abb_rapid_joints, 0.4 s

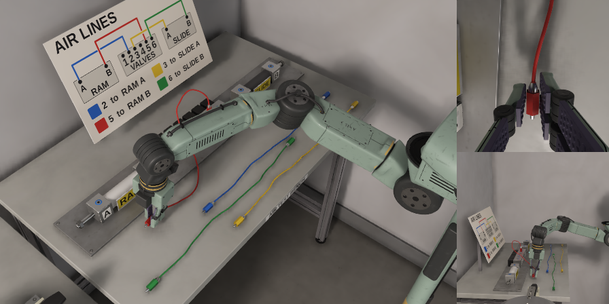R joints -10 108 -96 69 101 -89 -22, 695 448 863, 14 2 -99, -97 -19 -15, 15. Torso joints 559. Base. Camera 45 873 1879, 47 -51 -72, -73 -68 0
MoveAbsJ [-10.4,108.3,-95.7,69.2,101.2,-88.6,-22.0], vmax, fine, tool0;
g_MoveTo 14.8;
Set_torso [558.7];
Set_base [0.0,0.0,0.0];

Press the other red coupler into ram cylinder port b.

MoveAbsJ [-3.6,110.2,-91.0,79.7,87.5,-88.9,-37.2], vmax, fine, tool0;
g_MoveTo 0.3;
Set_torso [557.6];
